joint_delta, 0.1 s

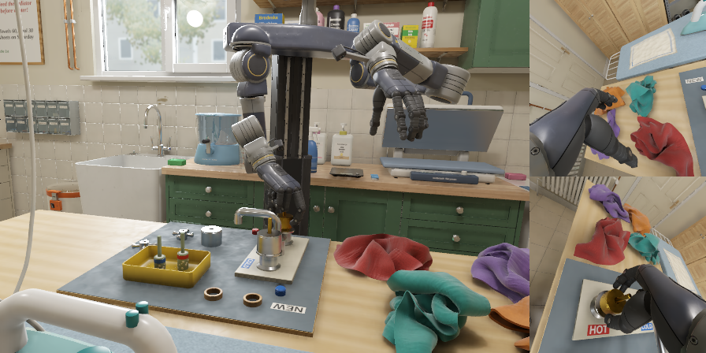R joints 78 -7 -60 111 24 -85 -53, 402 -193 86, 0 -1 -100, 81 58 0, 48, tips 14 15 124, 24 78 125, 6 78 125, -10 41 60, -22 40 54. L joints 10 82 -73 86 45 -93 68, 546 -16 310, 0 0 -100, -100 0 0, 96, tips 15 12 123, 21 -106 124, 4 -106 125, -13 -107 122, -28 -104 102. Torso joints 720. Base. Camera 1223 -492 352, -94 28 -18, 28 96 3

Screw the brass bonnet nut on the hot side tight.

R502676420425699451428501t500500500i500500500m500501501r500500504l501499504 L499500500500500499500500 B500500500
